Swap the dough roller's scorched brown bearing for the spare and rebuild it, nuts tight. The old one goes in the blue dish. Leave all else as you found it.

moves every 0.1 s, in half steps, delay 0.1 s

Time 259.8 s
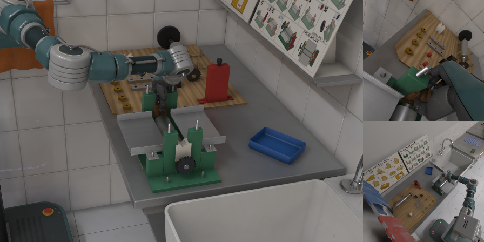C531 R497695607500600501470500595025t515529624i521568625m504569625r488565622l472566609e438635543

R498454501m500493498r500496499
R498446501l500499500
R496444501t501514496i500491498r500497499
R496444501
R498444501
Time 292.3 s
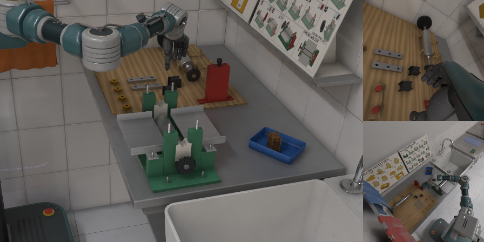C531 R504677655497600501523499597064t515507624i521586625m504586625r487586622l472589609e458628561

R516524635503544500500
R515524633502542499500
R516524635500542500500
R516526632501544502500
R517526633502544499500e524506638
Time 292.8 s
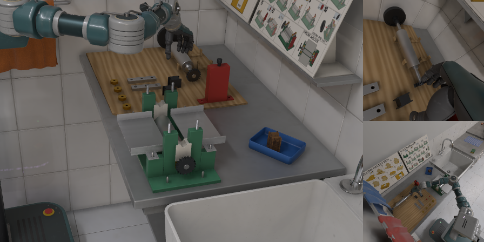C531 R508683689497600503557499582064t515507624i521586625m504586625r487586622l472589609e471628588

R516526632502544499500
R516524635502544499500
R515526630500544500500
R516524625500542500500e467518660
R513520604502534499500
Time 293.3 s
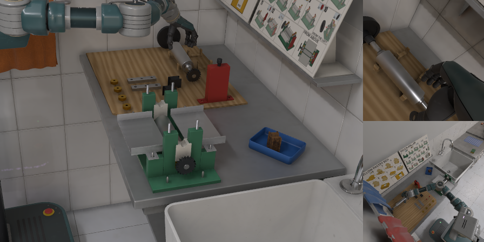C531 R513689723497600506584499555064t515507624i521586625m504586625r487586622l472589609e473631626

R509516577500526497500
R505512542500516497500
R501506517
R501504502500502500500
R499502498
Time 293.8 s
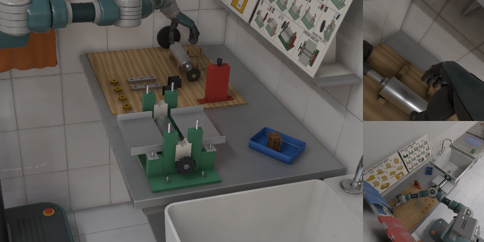C531 R515693740498600507593499537064t515507624i521586625m504586625r487586622l472589609e465634649

hold
hold
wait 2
R498500497
hold
hold
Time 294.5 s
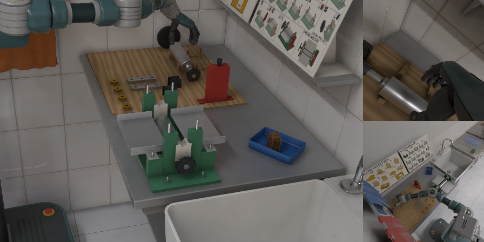C531 R516693740498600507593499537064t515507624i521586625m504586625r487586622l472589609e465634649

hold
R496518498502502499500e498530504
R496538498e494546502
R495558496500502500500
R497560500
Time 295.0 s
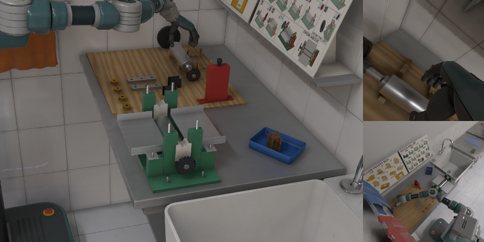C531 R515697740498600507593499536064t515507624i521586625m504586625r487586622l472589609e465639648

R496556501
R496544501
R497524500
hold
hold
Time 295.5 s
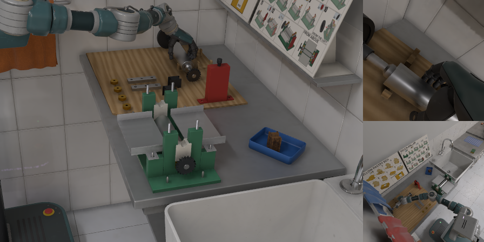C531 R515710740498600507593499536064t515507624i521586625m504586625r487586622l472589609e462646650

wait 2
Rt500504500i500497500m500497500r500497500l500497500
Rt500506500i500495500m500495500r500495500l500495500
R496498498t500506500i500495500r500495500l500495500
Rt500505500i500495500m500495500r500495500l500495500
Rt500504500i500495500m500495500r500495500l500495500
